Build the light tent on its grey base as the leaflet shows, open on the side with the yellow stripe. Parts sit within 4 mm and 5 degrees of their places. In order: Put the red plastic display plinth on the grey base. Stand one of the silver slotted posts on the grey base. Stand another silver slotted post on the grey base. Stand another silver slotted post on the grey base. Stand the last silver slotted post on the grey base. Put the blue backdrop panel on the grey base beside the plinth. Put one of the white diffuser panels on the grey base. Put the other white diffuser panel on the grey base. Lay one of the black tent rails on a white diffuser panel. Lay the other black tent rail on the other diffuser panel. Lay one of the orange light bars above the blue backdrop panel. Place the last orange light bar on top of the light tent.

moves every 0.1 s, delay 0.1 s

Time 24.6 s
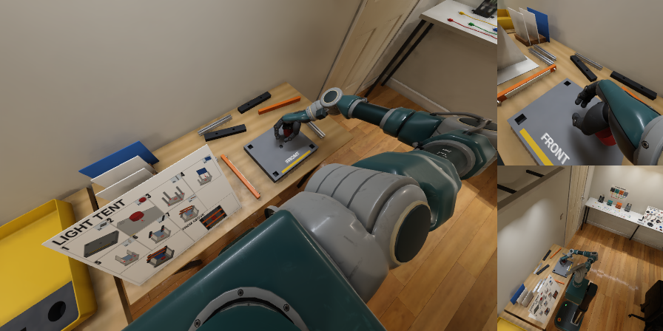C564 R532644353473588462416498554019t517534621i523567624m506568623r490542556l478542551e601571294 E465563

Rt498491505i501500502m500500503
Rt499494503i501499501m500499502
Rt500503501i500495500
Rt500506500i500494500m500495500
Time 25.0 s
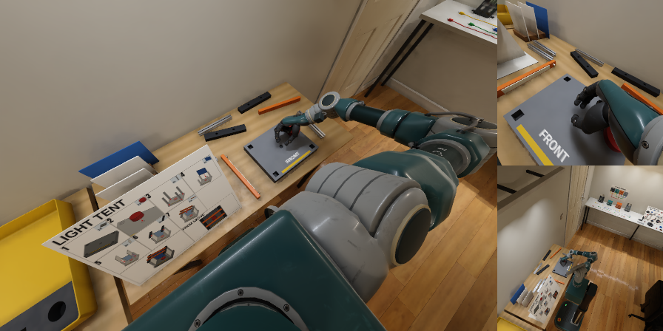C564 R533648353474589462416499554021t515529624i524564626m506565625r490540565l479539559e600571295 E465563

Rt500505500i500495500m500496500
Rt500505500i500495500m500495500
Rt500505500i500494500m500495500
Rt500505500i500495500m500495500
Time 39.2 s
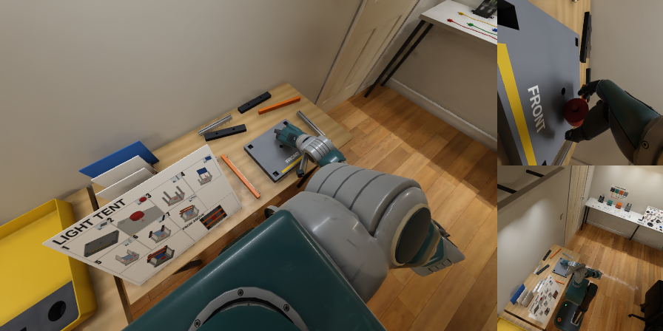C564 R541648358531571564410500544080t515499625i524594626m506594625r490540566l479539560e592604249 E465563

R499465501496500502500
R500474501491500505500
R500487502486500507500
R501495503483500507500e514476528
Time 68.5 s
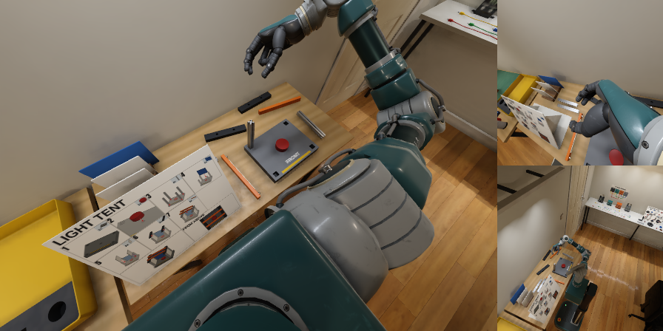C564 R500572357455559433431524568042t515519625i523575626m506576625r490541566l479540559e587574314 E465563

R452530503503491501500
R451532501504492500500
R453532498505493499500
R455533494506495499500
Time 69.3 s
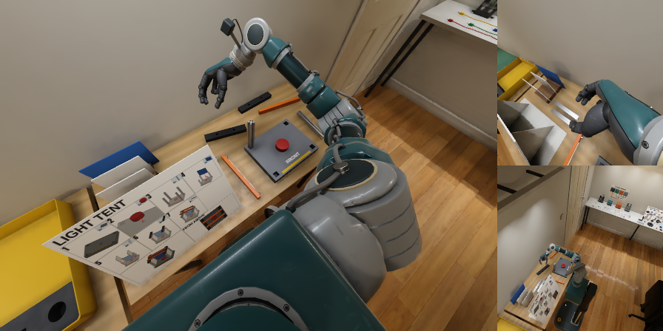C564 R463599356470569434420519557042t515519625i523575626m506576625r490541566l479540559e560590326 E465563

R468539480510505498500
R470539477511507497500
R472540475512509497500
R474541474512510497500
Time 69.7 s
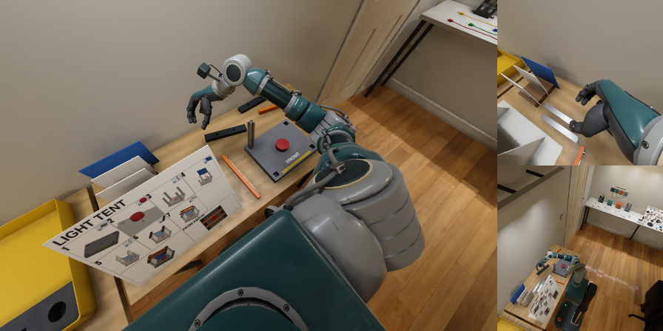C564 R450616348469579447425514565042t515519625i523575626m506576625r490541566l479540559e556598324 E465563

R475541473512510498500
R474541473512510498500
R476540475511509498500
R481539480510508498500
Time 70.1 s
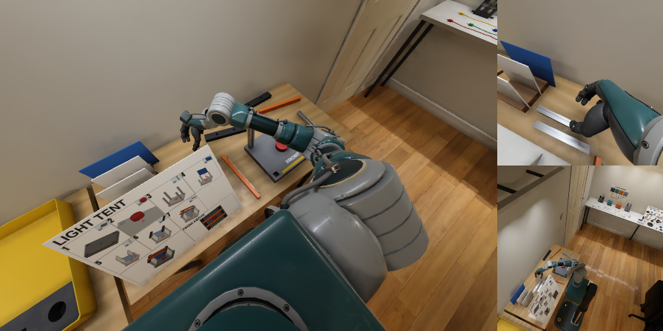C564 R440632340466587464434506575042t515519625i523575626m506576625r490541566l479540559e552607317 E465563

R488537486507506499500
R494531493
R498521497
R500510500
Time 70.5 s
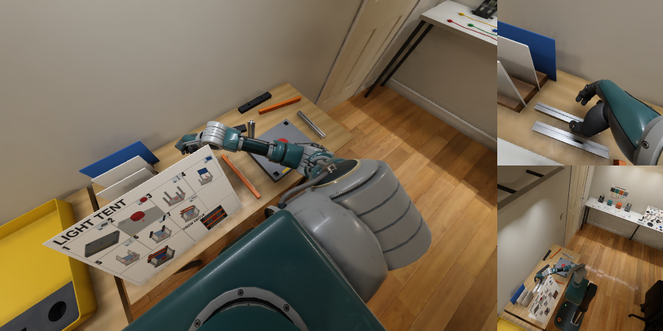C564 R434649335465590475441499581042t515519625i523575626m506576625r490541566l479540559e547616309 E465563

R500502499
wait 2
R501506500501500499500
R501514501
R501519500
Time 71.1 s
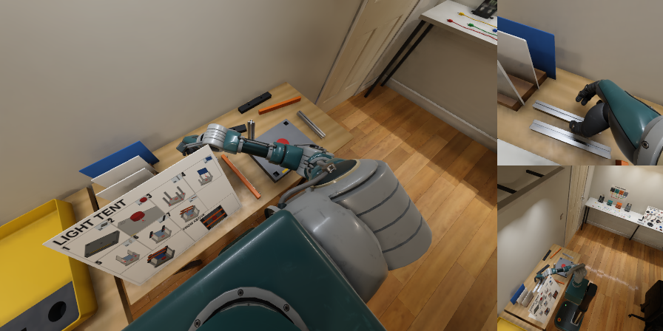C564 R435651335465590475441499581042t515519625i523575626m506576625r490541566l479540559e547617308 E465563

R500519499
R500518499
R500515499
R500508498
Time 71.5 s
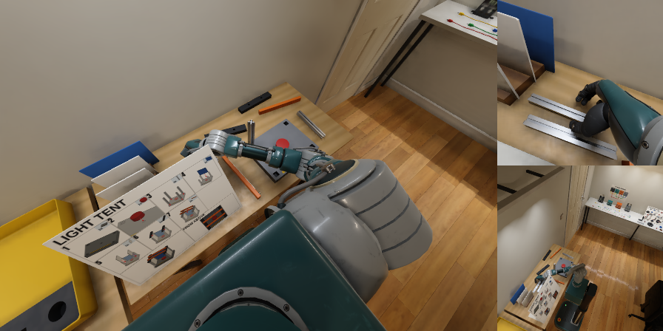C564 R435659335466591476441499581042t515519625i523575626m506576625r490541566l479540559e547619306 E465563

R500503498
hold
hold
Rt500506500i500494500m500495500
hold
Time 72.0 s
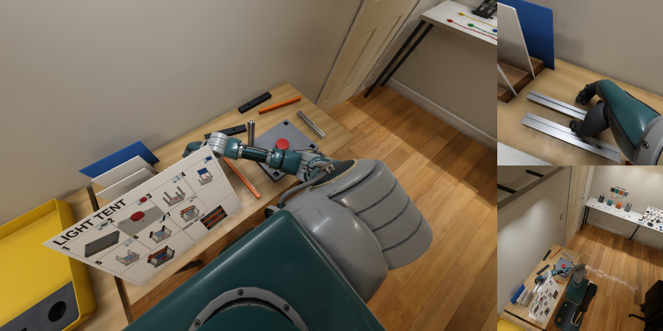C564 R435661335465591476441499581042t515519625i523575626m506576625r490541566l479540559e547619305 E465563

Rt500506500i500494500m500495500
Rt500506500i500494500m500495500
Rt500505500i500494500m500495500
Rt500500499i500494500m500495500
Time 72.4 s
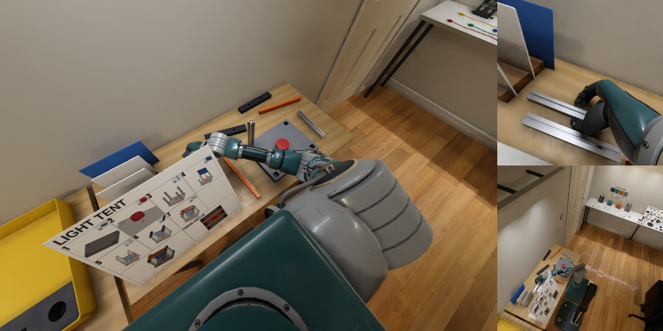C564 R435661335465591476441499581028t515525625i523568626m506570625r490541566l479540559e547619305 E465563

Ri500494500m500495500
Ri500494500m500495500
Ri500494500m500495500
Ri500499499m500495500
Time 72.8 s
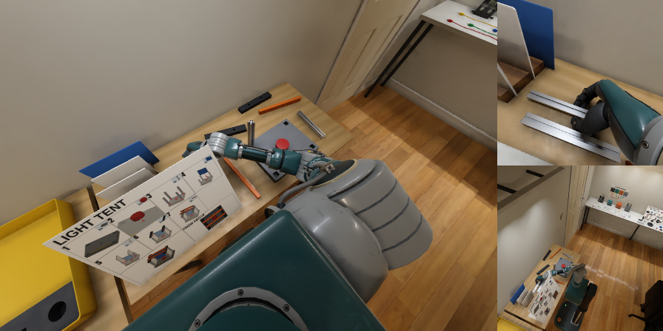C564 R435661335465591476441499581022t515526624i524561626m506564625r490541566l479540559e547619305 E465563

Rm500495500
Rm500495500
Rm500495500
Rt501505500i500498500m500498499
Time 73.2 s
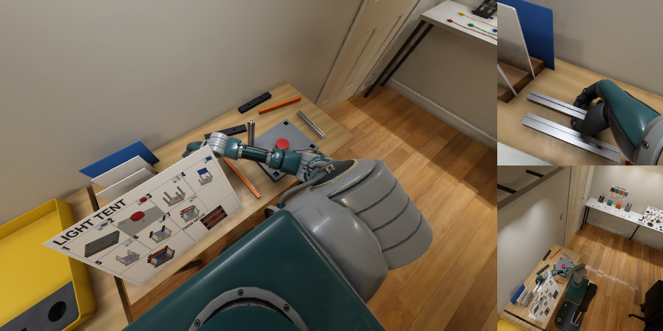C564 R435661335465591476441499581019t515525624i524559625m506558626r490541566l479540559e547619305 E465563

Rt501512498i499495499m500497498r500500497l500500498
Rt502517496i499493498m500495496
Rt501512497i499496498m500495497r500500497l500500497
Rt501512497i499494498m499493497r500500497
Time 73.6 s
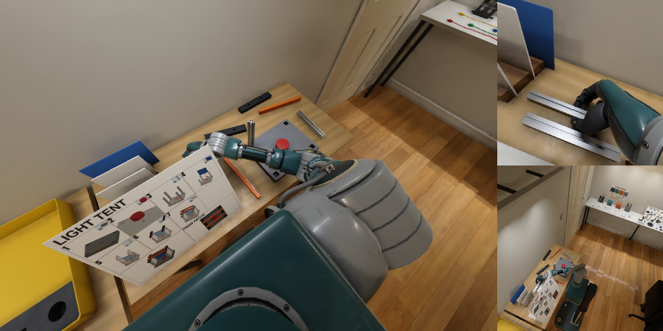C564 R435661335465591476441499581016t515527624i523558625m506558625r490541564l479540558e547619305 E465563

Rr500500497l501501498
Rr500500497l501501498
hold
R500494499r500501497l500500498
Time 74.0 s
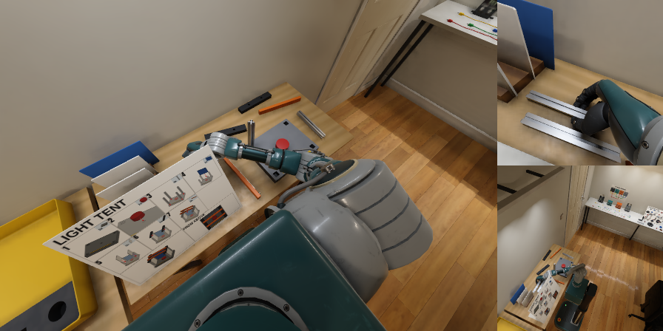C564 R435661335465591476441499581015t515527624i523558625m506557625r490541560l479540555e547619305 E465563

R500484499
R501471501501499500500r500501497l500500498
R503460504501497500500
R507454511503493500500t501514496i499493498r499501499l500501498
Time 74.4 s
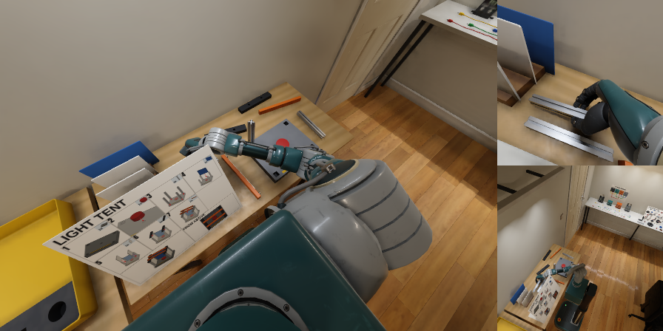C564 R435653336466591476440499580015t515527624i523558625m506557625r491541557l479541552e547618307 E465563

R511452519505487499500t501516496i499492498m500492497r499501499
R514453524507484499500t501518495i499491497
R515453526508483499500r500501499
R516454526508482499500
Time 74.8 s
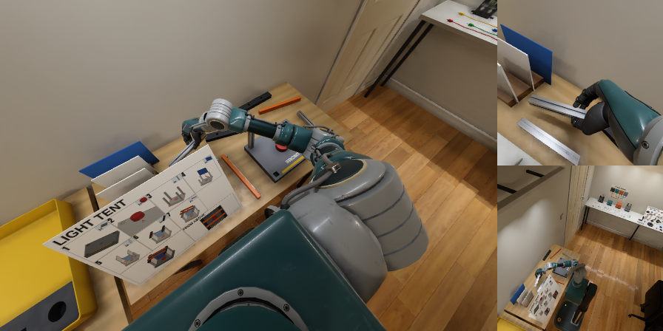C564 R440634344471593478427493568015t515527624i524557625m506557626r490542556l478541551e551607317 E465563

R517453526508482499500m500491496
R519454526508483500500
R521455524509483500500
R523457523510484501500
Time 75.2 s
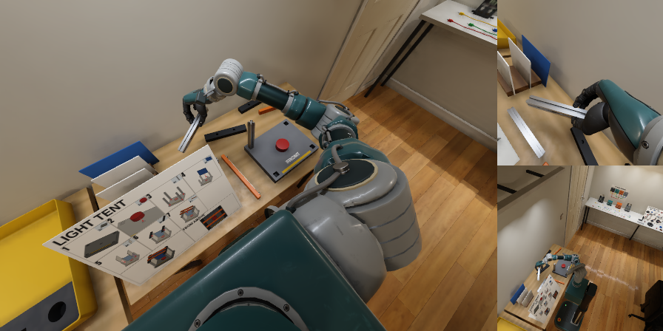C564 R448615356477596483412487546015t514527624i524557625m507557626r490543556l478542551e556594326 E465563

R526458521511484502500
R529461519511485503500
R532463517512486504500
R534467515513487505500
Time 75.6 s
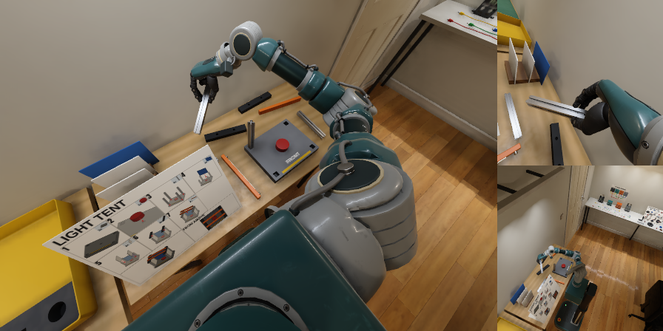C564 R460598365477597494405479522015t514527624i524557625m507557626r490543556l478542551e562584329 E465563

R536470513514488506500
R537474511515489506500
R538477509515489506500
R539483508515490506500e532483482
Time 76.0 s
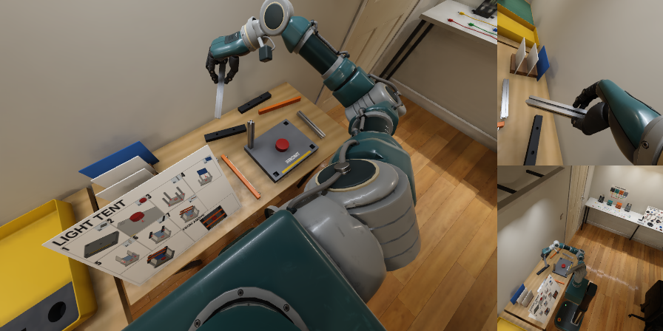C564 R475586371469595510405469500015t514527624i524557625m507557626r490543556l478542551e573577325 E465563

R540489508515491506500e533481479
R538495507516491505500
R535500505515492504500e523493479
R533505504515493503500t503518495e515513479
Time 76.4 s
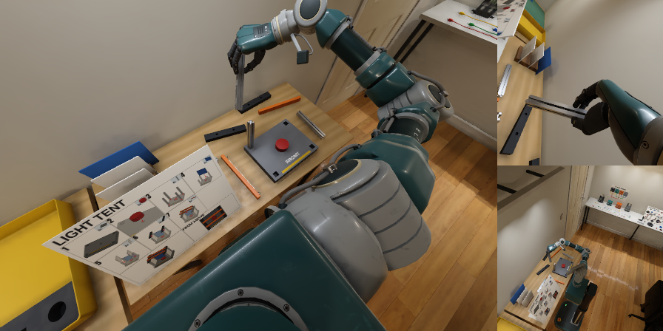C564 R491582376459588526409464480015t514527624i524557625m507557626r490543556l478542551e586570316 E465563

R535511504516493502500
R538517504518493502500
R539522504518494501500
R539526504518495500500
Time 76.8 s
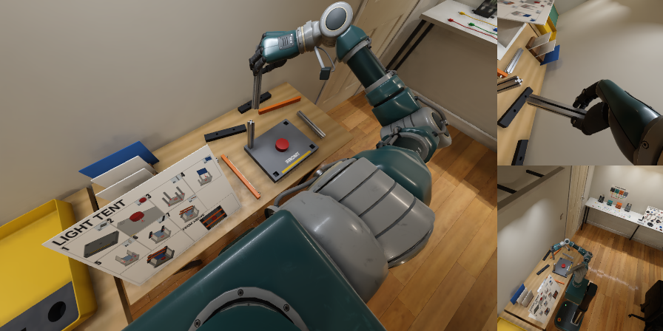C564 R506587378453577542413467463015t515527624i524557625m507557626r490543556l478542551e591579307 E465563

R538529503519496500500e498534473
R537532502519496500500e497531473
R537534502519496500500e495529475
R537535503519496499500
